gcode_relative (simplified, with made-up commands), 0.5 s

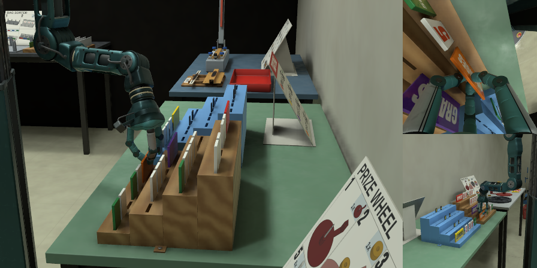R 281 -193 67, 4 12 -99, -18 98 11, 10, tips 0 -14 152, 10 6 151, -12 7 152. Base. Camera 143 -1437 519, 21 93 -30, 97 -22 -1

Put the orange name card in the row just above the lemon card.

G91 G1 X2.6 Y3.1 Z40.0 A0.0 B0.0 C0.0 S0.0
M100 (middle) 1.5 -0.8 0.4
